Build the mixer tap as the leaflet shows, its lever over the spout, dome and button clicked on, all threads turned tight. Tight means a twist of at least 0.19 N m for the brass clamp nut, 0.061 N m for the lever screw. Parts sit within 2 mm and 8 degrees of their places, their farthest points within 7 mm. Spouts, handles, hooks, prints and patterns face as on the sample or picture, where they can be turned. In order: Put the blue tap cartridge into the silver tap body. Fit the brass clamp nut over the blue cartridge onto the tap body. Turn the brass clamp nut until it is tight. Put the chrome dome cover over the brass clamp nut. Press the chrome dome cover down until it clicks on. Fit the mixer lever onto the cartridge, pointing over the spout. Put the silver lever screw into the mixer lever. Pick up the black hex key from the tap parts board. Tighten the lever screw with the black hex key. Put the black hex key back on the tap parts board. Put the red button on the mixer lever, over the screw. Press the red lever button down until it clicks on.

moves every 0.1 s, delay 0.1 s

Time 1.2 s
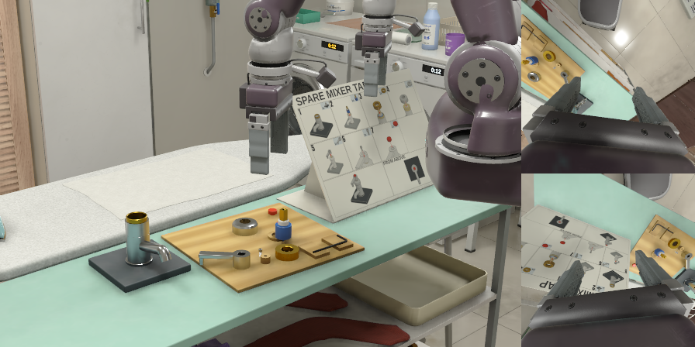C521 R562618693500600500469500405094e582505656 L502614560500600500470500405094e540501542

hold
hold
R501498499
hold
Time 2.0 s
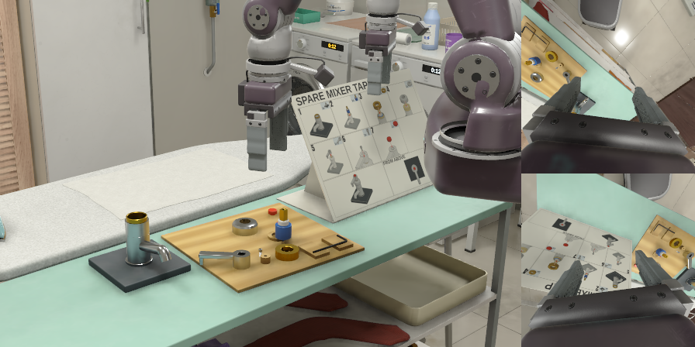C521 R565618694500600500466500406094e584505656 L501614564500600500467500406094e539501544

B508498448
B510497439
B511497432
B512496427
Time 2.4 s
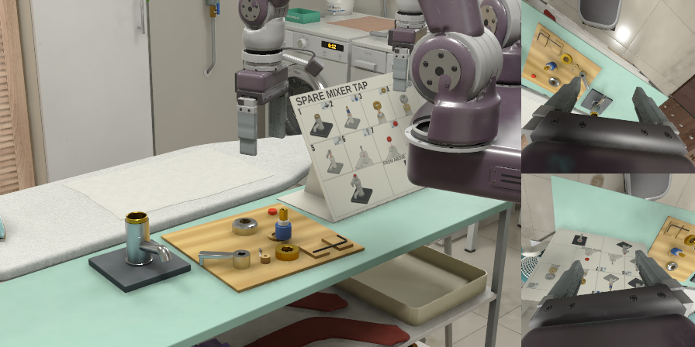C521 R584618702500600500451500413094e595505661 L499614583500600500452500412094e534501556

B512496425
B512496425
B512497427
B511497433
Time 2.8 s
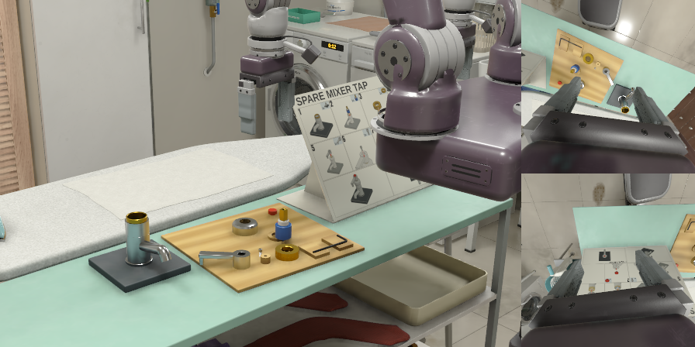C521 R611618707500600500433500426094e613505664 L502614611500600500433499426094e530501576

B510497440
B508498449
B506498460
B505499472
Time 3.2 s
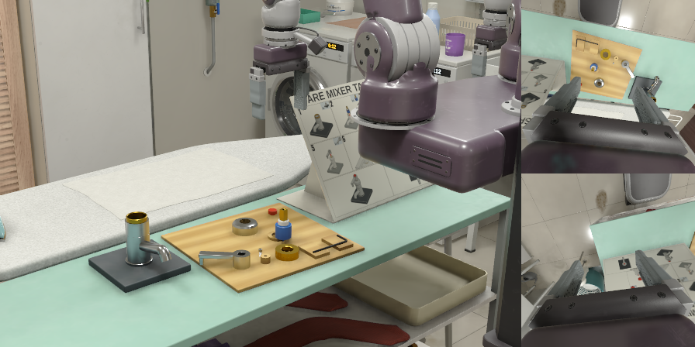C521 R632618706500600500421500439094e627505664 L508614630500600499421499438094e529501592

B503499485
hold
hold
hold
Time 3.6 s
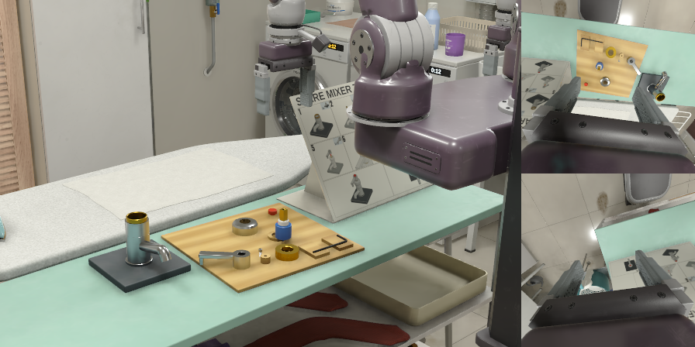C521 R637618706500600500419500442094e631505663 L510614634500600500419499441094e530501597

hold
hold
R491496492 L500510502500499500460
R482493484 L500522506500498500460
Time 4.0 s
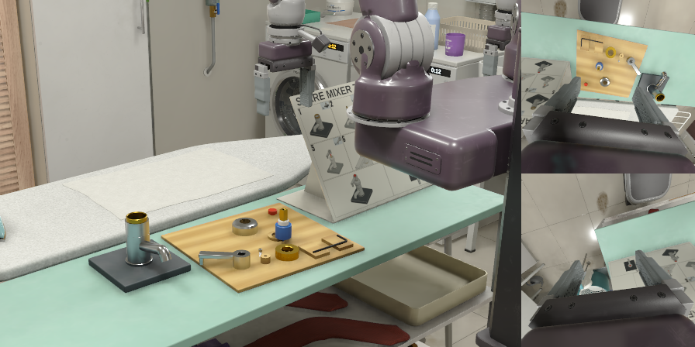C521 R636618705500600500419500442094e631505663 L510614635500600500419500441094e530501597

R472489476 L499534509501497500460
R466487470 L499543511501497500478
R464486468 L500548513501496500500
R463486468 L501549513501496500500
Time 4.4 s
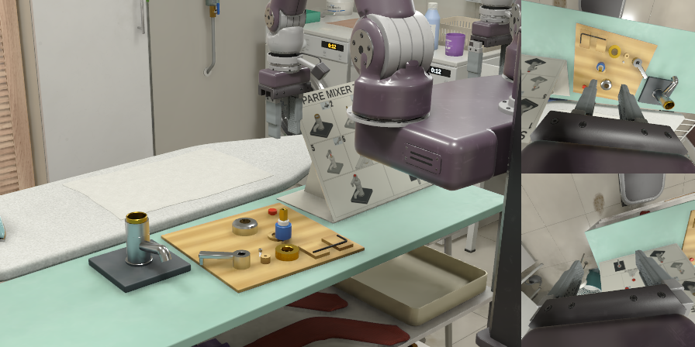C521 R624613695500600501419501442094e625500655 L510630639500600499422500438040e526510608

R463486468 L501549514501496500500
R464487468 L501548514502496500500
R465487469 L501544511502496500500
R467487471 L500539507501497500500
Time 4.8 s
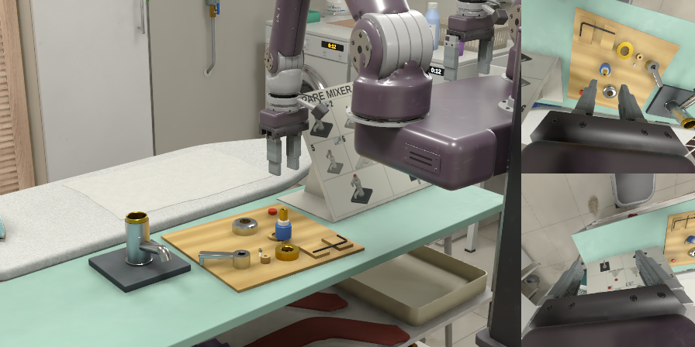C521 R607608682501600501419501442094e619495643 L510652646501600500426500433040e522528621

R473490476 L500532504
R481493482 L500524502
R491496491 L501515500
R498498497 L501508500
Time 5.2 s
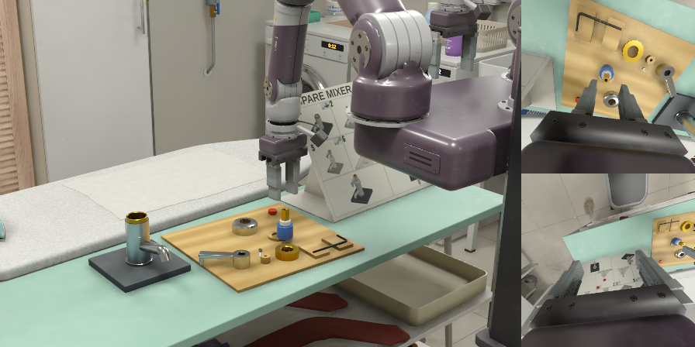C521 R597604673500600501419501442094e616492635 L510665647501600500427501431040e520541626

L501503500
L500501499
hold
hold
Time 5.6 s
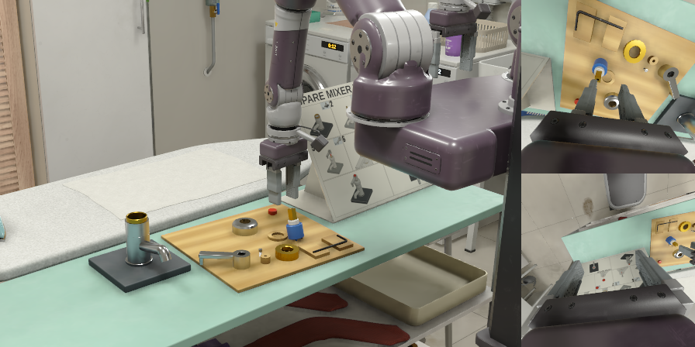C521 R597604673500600500419500442094e616492634 L510667648501600500427501431040e520543627

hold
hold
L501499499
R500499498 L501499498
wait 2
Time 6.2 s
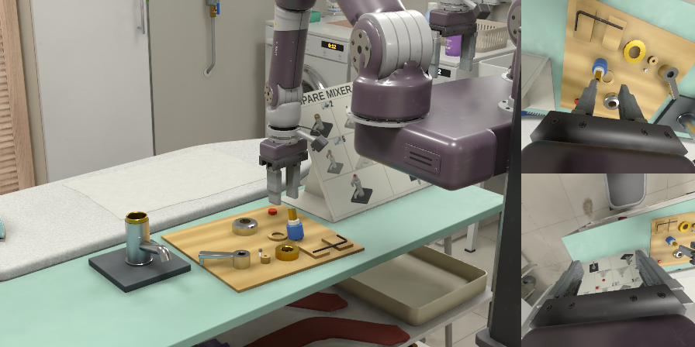C521 R597604673500600500419500442094e616492634 L510666647501600501427501431040e520543627

hold
L505504503495499496492
L510510507490498491500
R500499499 L511513508490498490500
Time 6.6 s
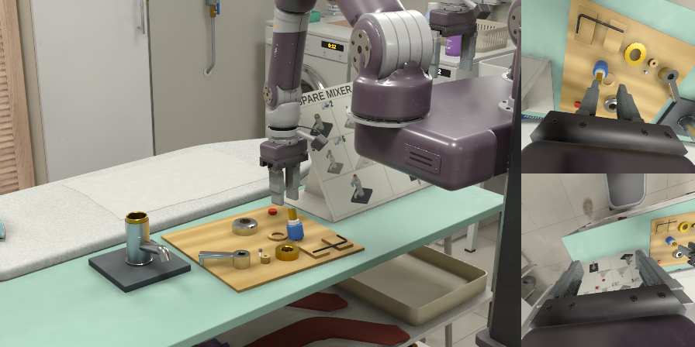C521 R597604673500600500419500442094e616492634 L511668648505600495428500431032e520544628

L510513507491498491500
L507512502494498494500
R501499498 L504512498
L502510497
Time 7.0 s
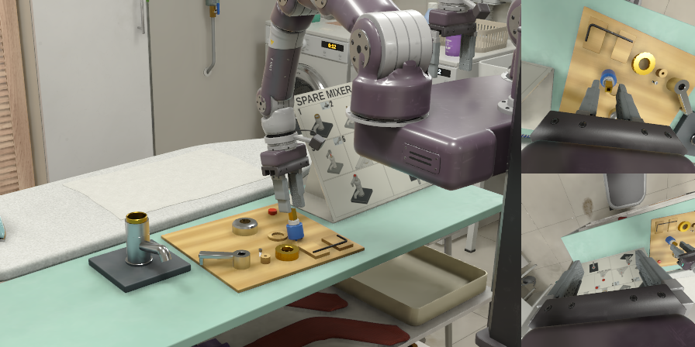C521 R597604673500600500419500442094e616492634 L515675651516597484430500429032e519556631

L502508498
L501505498
hold
L500500499
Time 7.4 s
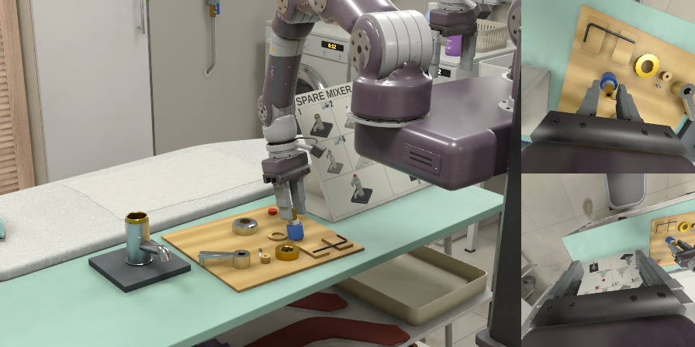C521 R597604673500600500419500442094e616492634 L515677650516597484430500429032e519558632

hold
hold
L500500499501500500468
hold
hold
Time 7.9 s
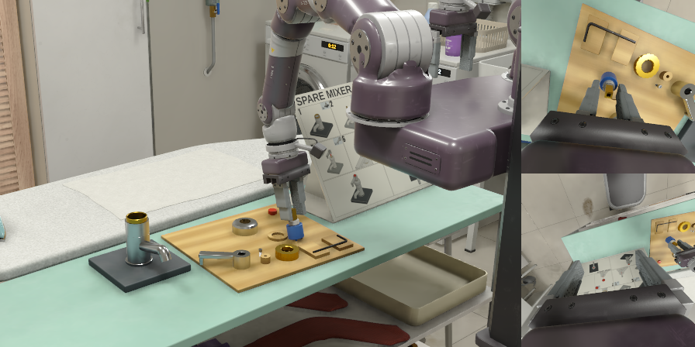C521 R597604673500600500419500442094e616492634 L515678650516598485430500429031e519559632

hold
L501499499
hold
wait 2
L500487499
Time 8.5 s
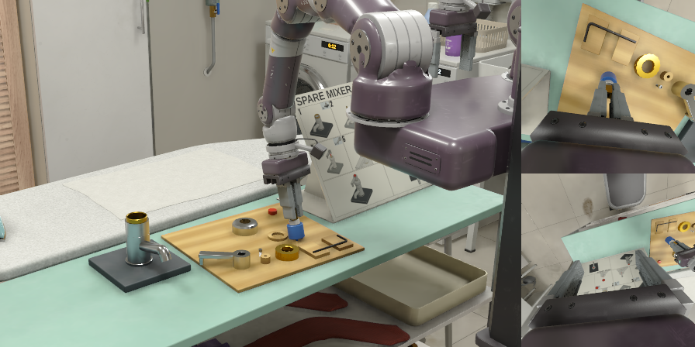C521 R597604673500600500419500442094e616492634 L515678650516598485430501429012e519558632

L499475498
L495467497499497501500
L491467495498492502500
L484471493498482504500
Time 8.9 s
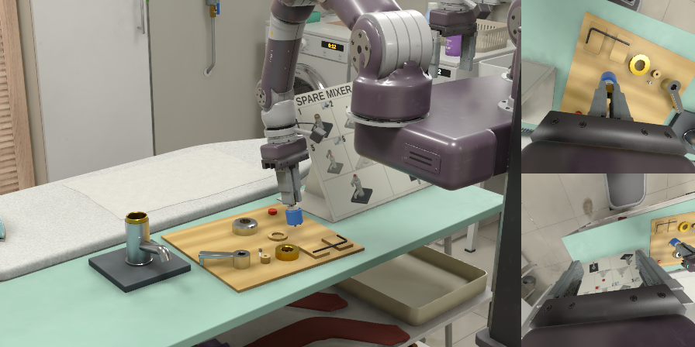C521 R597604673500600500419500442094e616492634 L514667650515598485432499426012e519550630

L477478490497472505500
L473482489496468506500
L473483488496468506500
L473483488497468506500
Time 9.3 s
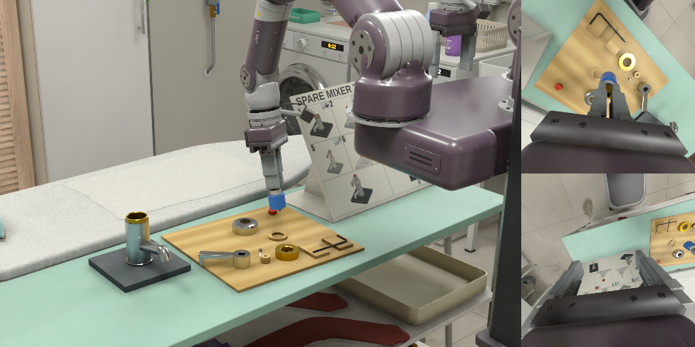C521 R597604673500600500419500442094e616492634 L504658646514598487468492406012e514541625

L474484488497468506500
L474484489497468506500
L474484488498468506500
L473483488498467506500
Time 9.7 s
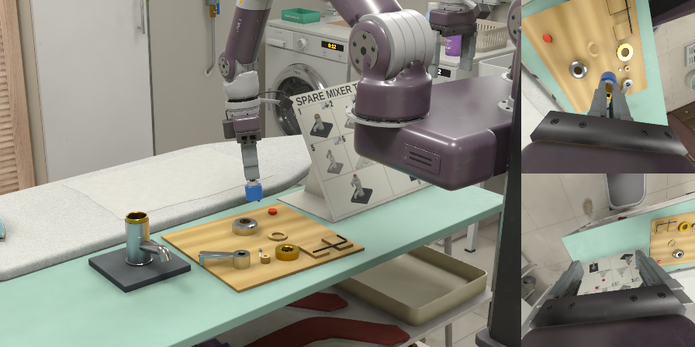C521 R597604673500600500419500442094e616492634 L492651641511599489517487402012e508535619

L473484489498468505500
L473485488498468505500
L472486488499468505500
L472487488499467505500
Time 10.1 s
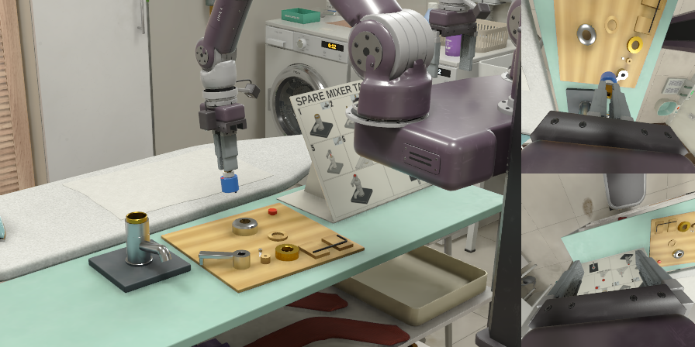C521 R597604673500600500419500442094e616492634 L480644636508599491562488423012e503531613

L472489488499467505500
L472490488499468504500
L471491487499467504500
L470493487499467504500
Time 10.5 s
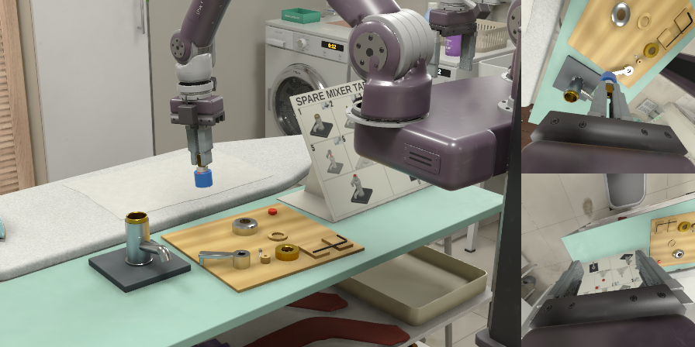C521 R597604673500600500419500442094e616492634 L467640631506600494592492462012e498529607

L470494487500468504500
L471495487500468504500
L471496487500467504500
L470497487501467504500
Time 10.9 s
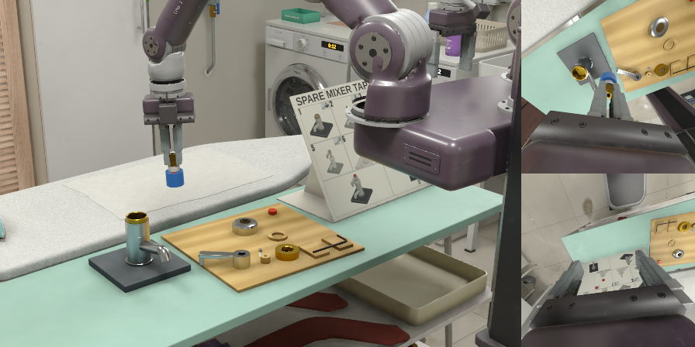C521 R597604673500600500419500442094e616492634 L454638625503600496599497512012e493530601

L470498488501468503500
L473501488501470503500
L476506489501473503500
L483513493501484502500
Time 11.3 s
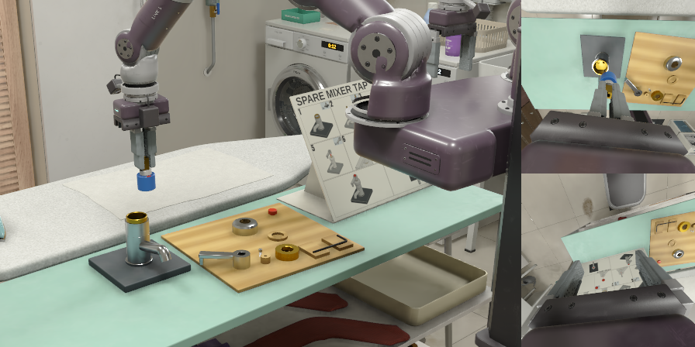C521 R597604673500600500419500442094e616492634 L441639620501600498583500556012e487534597

L491517496500495501500
L497514498
L500508499
L502503500
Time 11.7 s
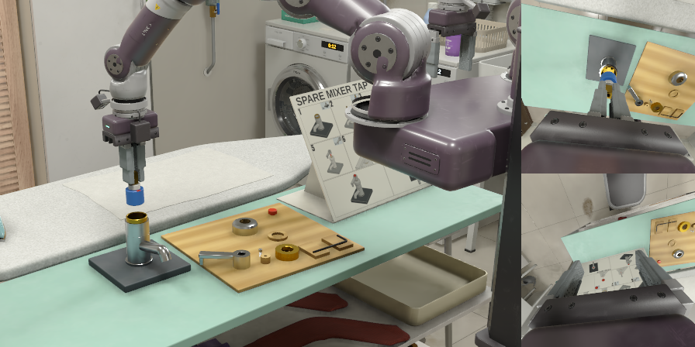C521 R597604673500600500419500442094e616492634 L437646618500600498577501563012e483541596

L502501500
hold
hold
L502499499
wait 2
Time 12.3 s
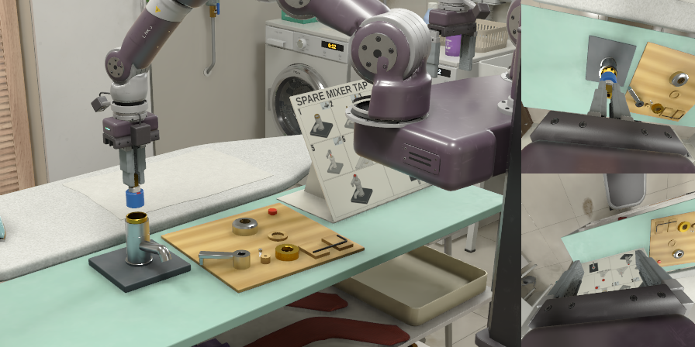C521 R597604673500600500419500442094e616492634 L437646618500600499578501563012e483541596

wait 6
L502498500
hold
hold
L501499500
hold
L501500499
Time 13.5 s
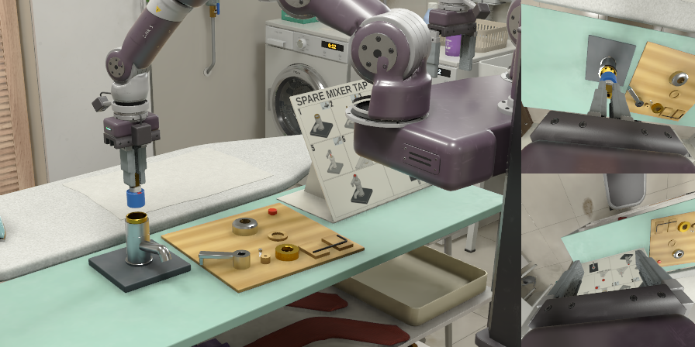C521 R597604673500600500419500442094e616492634 L438646618500600498578501563012e483541596

L501502499
L501503499
L501503500
L501504500
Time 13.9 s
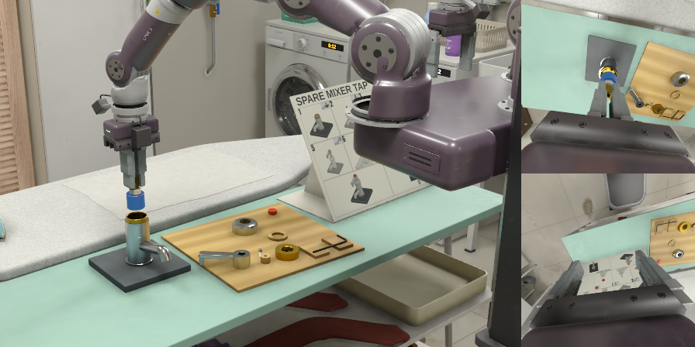C521 R597604673500600500419500442094e616492634 L437648618500600498578501563012e483542596

L501504499
L501503499
L501503500
L502504500
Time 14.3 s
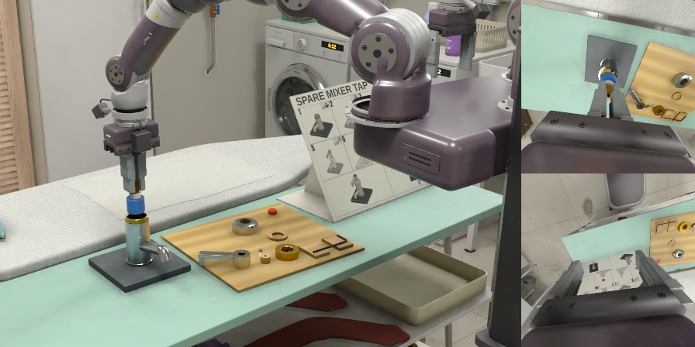C521 R597604673500600500419500442094e616492634 L437650618500600498578501563012e482544596

L501504499
L501504499
L501503500
L501503500
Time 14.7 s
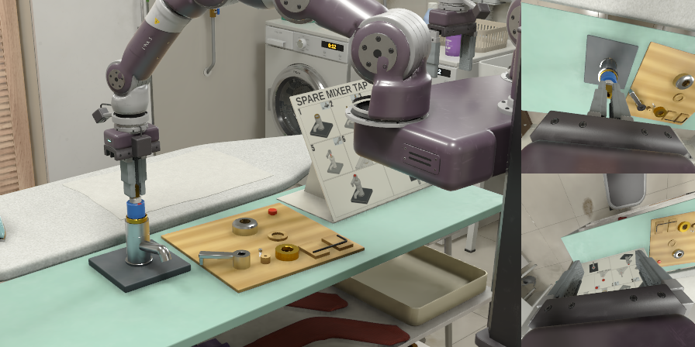C521 R597604673500600500419500442094e616492634 L437652618500600499578501563012e482545597

L501504500
L501505500
L501504500
L501503500
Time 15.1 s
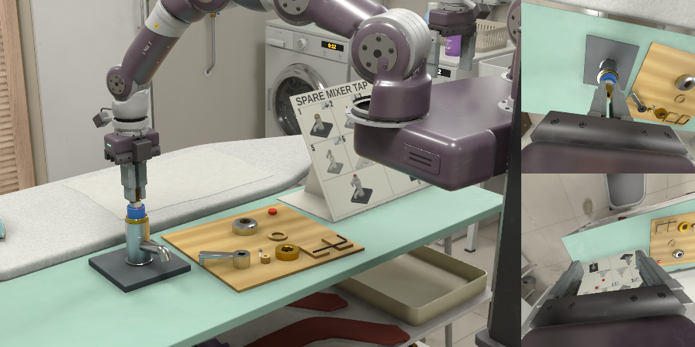C521 R597604673500600500419500442094e616492634 L437654618500600498578501563012e482547597

L501503500
L501503500
L501504500
L501504500
